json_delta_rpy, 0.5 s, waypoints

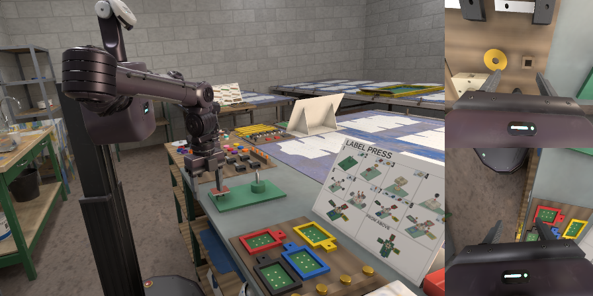R 353 -289 211, 0 0 -100, 82 57 0, 70. L 344 347 74, 1 0 -100, 30 -95 0, 76. Base. Camera 429 -1051 575, -3 96 -29, 100 0 -9

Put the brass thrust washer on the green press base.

{"right": {"position": {"x": 0.2, "y": 0.4, "z": 0.0}}, "left": {"position": {"x": -5.3, "y": 64.5, "z": -16.8}, "rotation": {"roll": 0.1, "pitch": -0.1, "yaw": -0.1}}}
